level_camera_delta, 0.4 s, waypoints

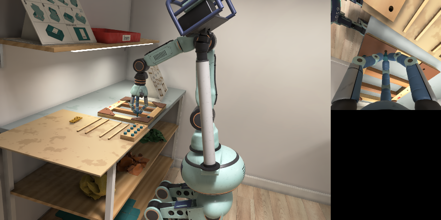R -99 463 1374, 0 100 0, -96 0 29, 11, tips 0 -15 147, 12 6 146, -10 6 148. Base. Camera 534, 4 31 95, 99 -12 0

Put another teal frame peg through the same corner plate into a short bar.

R500512501500500500489t500502499i496499498m505497498 B500500500
